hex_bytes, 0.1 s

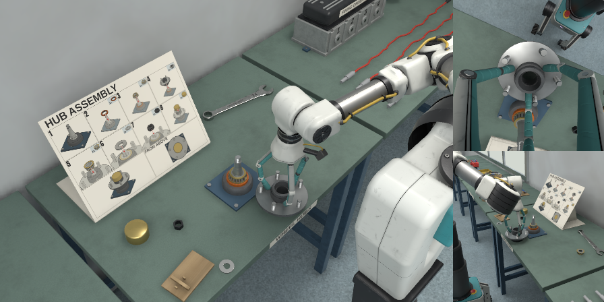R 147 989 810, 0 100 0, -78 0 -62, 64, tips 0 -38 199, 34 20 199, -34 19 199. Base. Camera 1043, 0 72 70, 100 0 0

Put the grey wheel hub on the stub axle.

800800800800800800B198008228007EF7F78018187F3801800800800
